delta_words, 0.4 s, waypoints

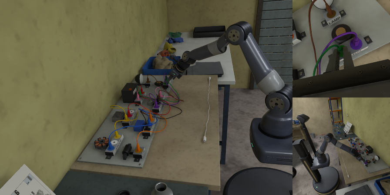R 68 636 1414, -61 74 29, 44 1 90, 12. Base. Camera 684, -5 46 88, 99 11 0

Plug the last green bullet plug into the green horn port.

R right 1 down 9 near 1 tipnear 1 tipright 1 close 12 B500500500
